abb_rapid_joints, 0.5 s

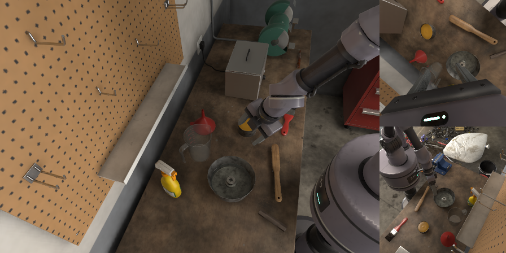R joints 6 17 133 -43 17 -25, 432 -81 279, 30 -19 -93, -72 59 -36, 74. Torso joints 337. Camera 396 435 965, 28 -55 -78, -94 -33 -11
MoveAbsJ [5.6,16.5,133.0,-43.4,17.0,-24.5], vmax, fine, tool0;
g_MoveTo 74.0;
Set_torso [336.9];

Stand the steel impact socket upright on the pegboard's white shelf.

MoveAbsJ [12.2,33.1,137.2,-35.1,-19.5,-8.1], vmax, fine, tool0;
